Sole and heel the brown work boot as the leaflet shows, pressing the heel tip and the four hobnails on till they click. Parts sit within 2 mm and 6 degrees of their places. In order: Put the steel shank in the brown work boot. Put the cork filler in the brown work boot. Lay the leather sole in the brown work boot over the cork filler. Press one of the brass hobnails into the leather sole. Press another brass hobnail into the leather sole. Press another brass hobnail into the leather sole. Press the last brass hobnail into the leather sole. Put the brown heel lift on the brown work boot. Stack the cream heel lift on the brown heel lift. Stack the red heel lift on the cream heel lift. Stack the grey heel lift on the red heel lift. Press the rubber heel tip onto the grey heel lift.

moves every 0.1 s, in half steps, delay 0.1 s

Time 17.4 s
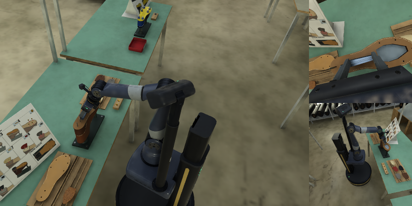C546 R427779496454588511524501597063e533706471

R501512502
R499508503
hold
hold
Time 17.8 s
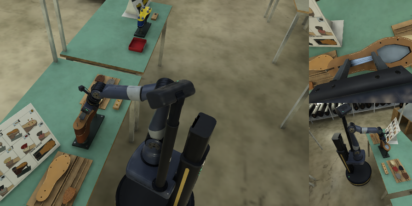C546 R426782496454588511523500597063e531706471

R500500500
R502502499
R503502498
R504500500
R504500502
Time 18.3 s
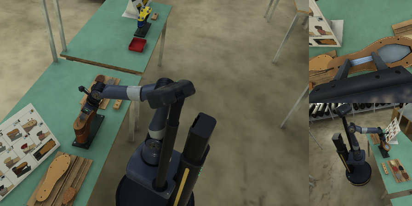C546 R426782496454588511524500597063e531706471

R501500502
R500502500
hold
hold
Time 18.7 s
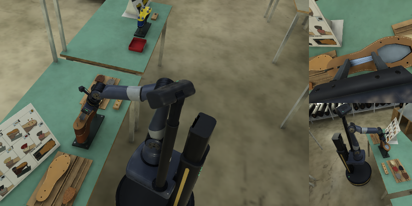C546 R426782496454588511524500597063e531706471

R501500502500500500508
hold
R500500500
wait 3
R500488496
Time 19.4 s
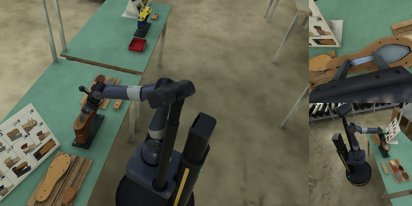C546 R426782497454588512524499597069e531706471

R501472495500498500492
R507446484498490501500
R517432474498480501495
R521428453498466501500
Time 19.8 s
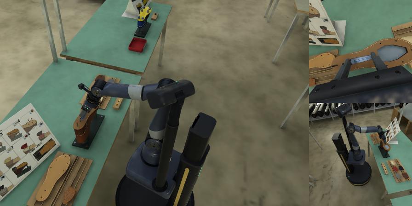C546 R427775494454588509519500598061e534706470

R524430430500452500500
R523446413500444500500
R520462398498442501500
R516478391498442501500
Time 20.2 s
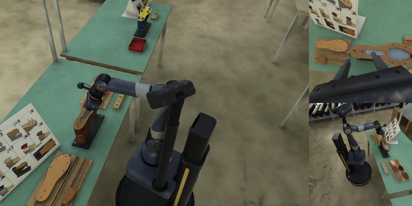C546 R433762478453588492483499599063e542707469

R512490389498442501500
R509504388498442501500
R505514389497440499500
R502524388497440499500
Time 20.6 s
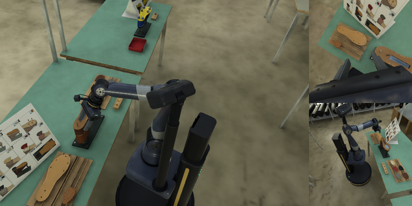C546 R436760454460587473443499582063e544707471

R499532394498444501500
R498538397498442501500
R495544399497444499500
R491552406497448499500
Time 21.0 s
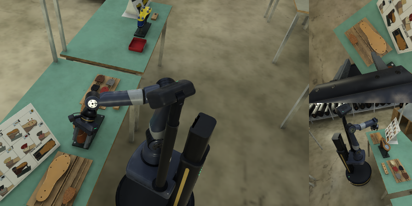C546 R436767432475587458414499551063e534706472

R489558409497454499500
R486562416498470501500
R483568422498488501500
R480576430
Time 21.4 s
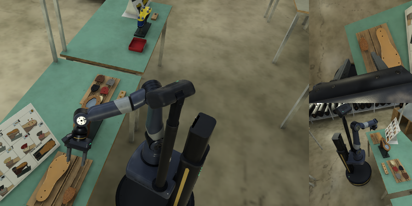C546 R433780412487587452403500525063e519707467

R478584434
R475586445500500500500
R473592453
R472588468
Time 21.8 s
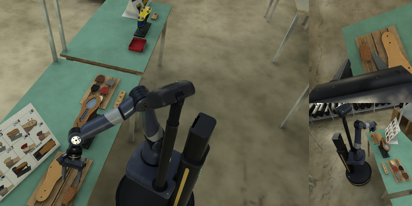C546 R428797399488587452403500524063e506710460

R476578482
R483560491
R492536498
R497516502
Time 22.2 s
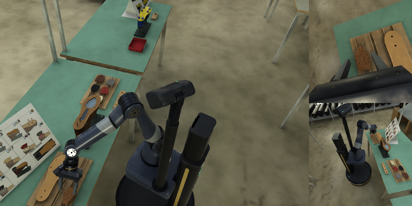C546 R423812394488587452403500524063e494715454

hold
R501500502
hold
R503500501
R503508501498498501500
R504516502
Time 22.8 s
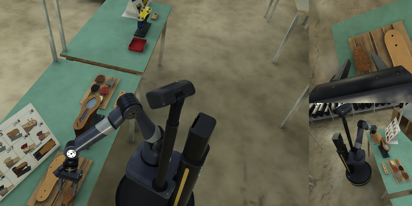C546 R423814395488587452403500525063e493716453

R504522502
R504522502500498500500
R503522501
R503518501
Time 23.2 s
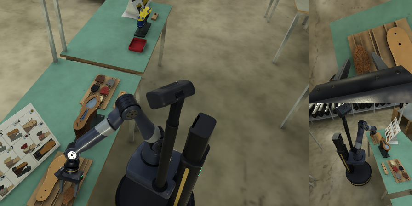C546 R423818395488586451403500523063e491717453

R503510501
hold
hold
R501498502500500500484
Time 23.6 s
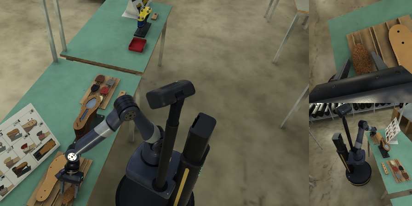C546 R423821395488586451403500523063e490718452

hold
hold
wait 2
R500498500500500500496
hold
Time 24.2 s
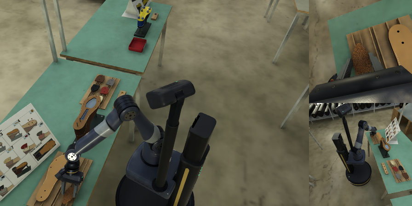C546 R423821395489587451403500523050e490718452

hold
hold
R503488501
R502474503500502500500
R502452511500510500500
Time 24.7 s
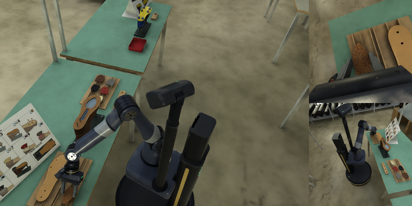C546 R423819395488587451403500523050e490718452

R502436520500520500500
R504426535500538500500
R503422549500554500500
R504424558501562502500
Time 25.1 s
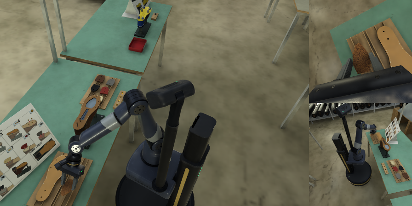C546 R424805400478587455410500544050e500713457

R505428564501564502500
R505434573500564500500
R506440578500564500500
R506444582500564500500
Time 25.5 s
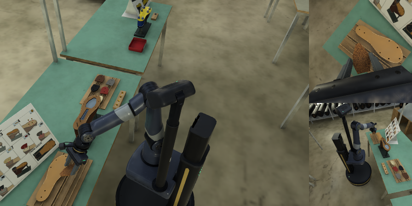C546 R424790415460586470440500580050e516707465

R508446586502566499500
R508450590502566499500
R508454590502566499500
R508458593502566499500
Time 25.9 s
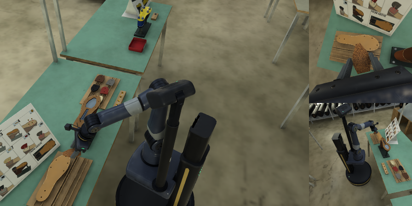C546 R426779433451587492485501599050e528706470

R508464593503566501500
R509468594503566501500
R510470596500566500500
R511472598500566500500
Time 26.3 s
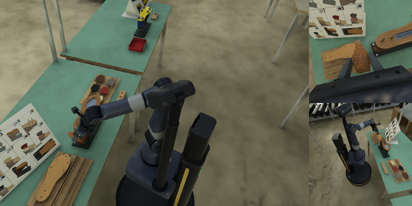C546 R427772453452586516533500594050e533706472

R512476600502566499500
R511482598502566499500
R512486600502566499500
R512492600502566499500
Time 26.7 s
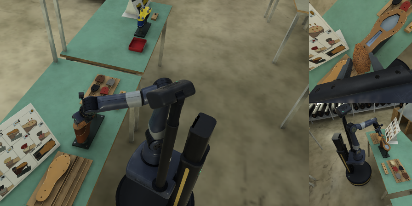C546 R429767474466587536574501568050e531706471

R512496600501566497500
R513502601501566497500
R514510600500566500500
R512520597500564500500
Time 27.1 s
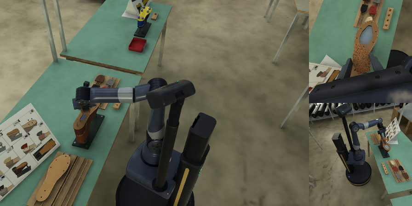C546 R432766495488587548597500525050e524706471

R511528591502562499500
R510538582502552499500
R510542566502538499500
R507538544500520500500
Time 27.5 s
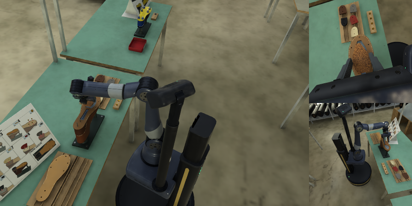C546 R433773514508587549599500483050e512708474

R502530524500508500500
R503516510
hold
hold
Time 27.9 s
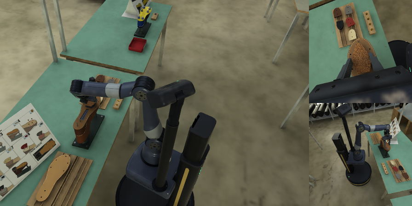C546 R434778519512587549597500477050e508709475

hold
R500506500
R499514498
R502516499
R502514499
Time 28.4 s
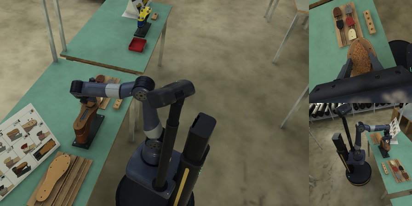C546 R434780518512587549597500477050e507709476

R501508502
R499502503
R500500500
R501500497
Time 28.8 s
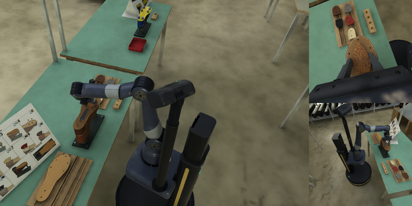C546 R434782518512587549597500477050e507709476

hold
R503500498
R504500500
R504500502
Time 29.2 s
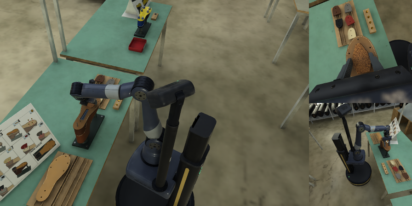C546 R434782518512586549597500477050e507709476

R502502503
R500502500
hold
hold
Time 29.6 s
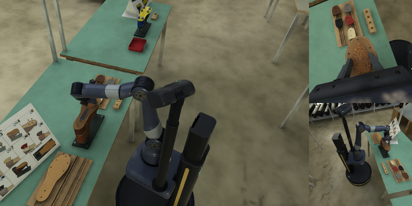C546 R434782518512587549597500477050e507709476

hold
R503500501499500498510
R503500501499500498508
hold
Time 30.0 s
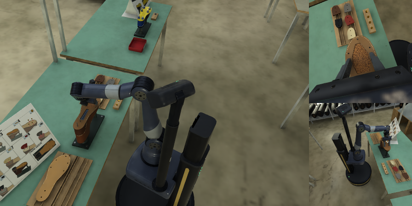C546 R434782518512587548597499477058e507709476

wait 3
R498488501
R498474497500498500500
R490462475501488502500
R484454452501474502513
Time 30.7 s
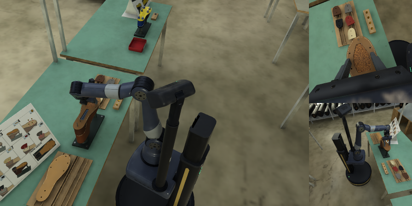C546 R433780518512587548597499477058e507709475

R476456435500458500500
R470462425500444500500
R468472421500438500500
R468478417500436500500
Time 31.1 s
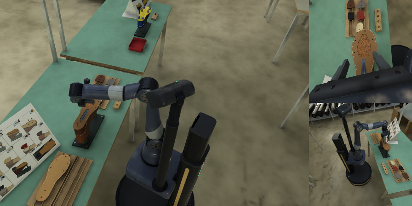C546 R428771505497586550600500506071e513708472

R468486417499436498500
R469490414497434499500
R467494415498436501500
R467498415498436501500
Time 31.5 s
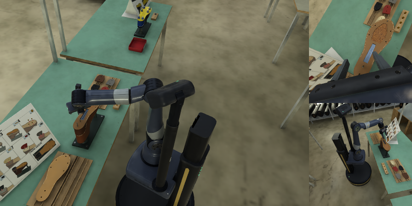C546 R422767486474586543585499553071e520707470

R468502417498438501500
R470506416498438501500
R469512414498436501500
R470516416500436500500
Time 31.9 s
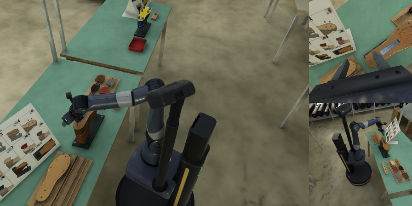C546 R415768467457586526551499586071e521706469

R469518419500436500500
R469524419498436501500
R471530418498436501500
R472534419497436499500
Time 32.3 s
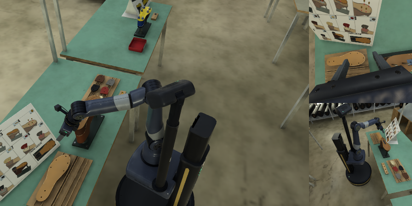C546 R408772449449586504506499600071e518707468

R472538424497436499500
R474544427498436501500
R475552429498436501500
R477556432497436499500
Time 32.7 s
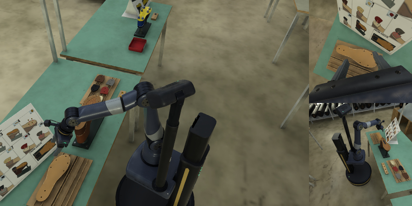C546 R402780431453586480459499591071e508709465

R479562440497436499500
R481568444497436499500
R484574452497436499500
R488578459498438501500
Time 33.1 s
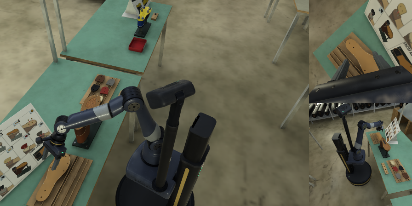C546 R397793417468586460422500562071e493715461

R493576472498448501500
R498570480500462500500
R498554489500478500500
R500536496
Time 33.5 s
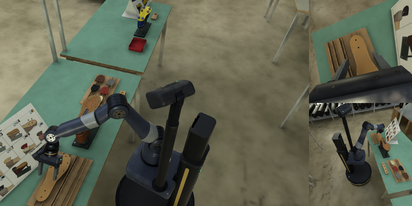C546 R395809410486586451404500528071e478724458

R501516502
hold
R503498501
hold
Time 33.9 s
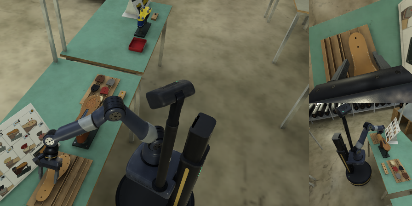C546 R395815409488586450403500524071e475726458

hold
hold
hold
R503496501
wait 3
R501508502498498501500
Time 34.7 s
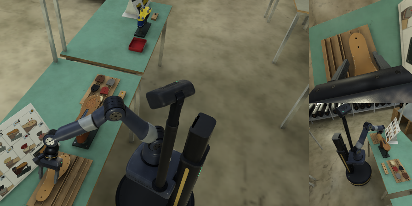C546 R395814409488586450403500524071e475726457

R503518501
R503524501
R503524501500498500500
R503520501
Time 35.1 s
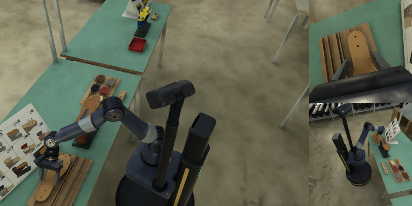C546 R395818409488586450403500523071e474727457

R503516501
R503508501
hold
hold
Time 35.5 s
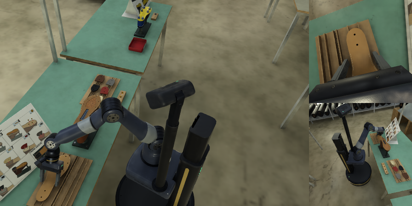C546 R395822409488585450403500523071e472728457

R501498502500500500478
hold
hold
hold
hold
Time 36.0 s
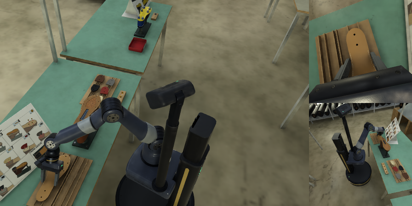C546 R395822409488586450403500523059e472728457

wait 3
R502488499
R500476500
R494454506
R487436510
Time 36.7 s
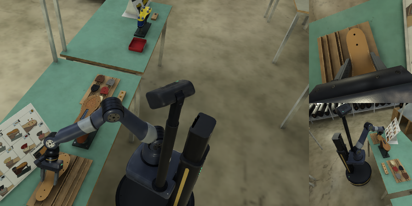C546 R395818409488586450403500523059e473728457

R484418516
R482406524
R485402534
R490404543
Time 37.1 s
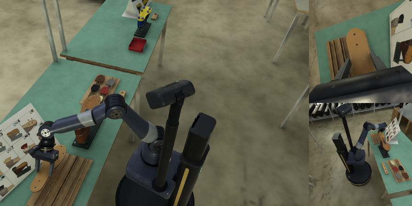C546 R391800413488586450403500523059e476725460

R499410554
R507416563
R517426573
R526436580
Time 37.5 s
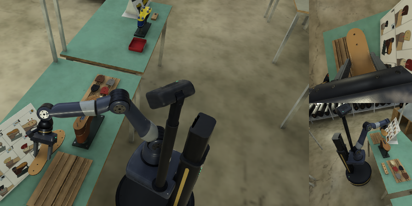C546 R391782426488586450403500523059e480721465

R535450584
R541460587
R548468590
R551476588
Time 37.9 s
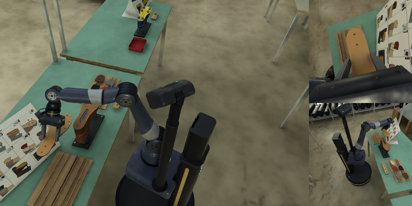C546 R398771444488585449403500523059e489716472

R554484589
R556488588
R559494590
R558498589
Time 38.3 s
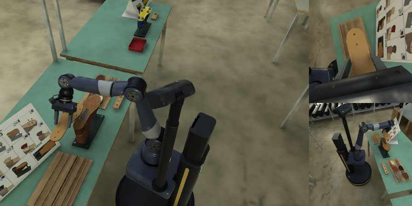C546 R410768464488585449403500523059e498712477

R557500587
R560504588
R553508580
R546510571
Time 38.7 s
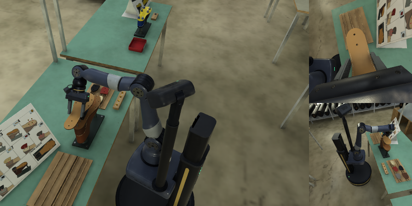C546 R422769482488585450403499523059e506710481

R531512549
R517512529
R507508512
hold
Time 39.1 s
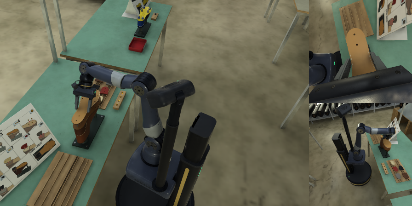C546 R427772492488586450403500523059e508710483

hold
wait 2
R502506499
R502512499
R503514501
